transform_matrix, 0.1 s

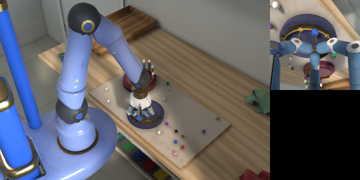R 350 13 96, 14 21 -97, -45 88 13, 7, tips 0 -13 132, 10 5 132, -10 5 131. Base. Camera -158 -833 1141, 36 64 -68, 86 -50 -1
matrix: -0.881 -0.452 0.140 0.350 -0.419 0.883 0.211 0.013 -0.219 0.127 -0.967 0.096; gripper: 0.007; thumb: 0.000 -0.013 0.132; index: 0.010 0.005 0.132; middle: -0.010 0.005 0.131
base: 0.000 0.000 0.000

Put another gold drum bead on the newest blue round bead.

matrix: -0.881 -0.451 0.141 0.350 -0.419 0.883 0.211 0.013 -0.220 0.127 -0.967 0.091; gripper: 0.000; thumb: 0.000 -0.009 0.129; index: 0.005 0.001 0.128; middle: -0.007 0.001 0.128
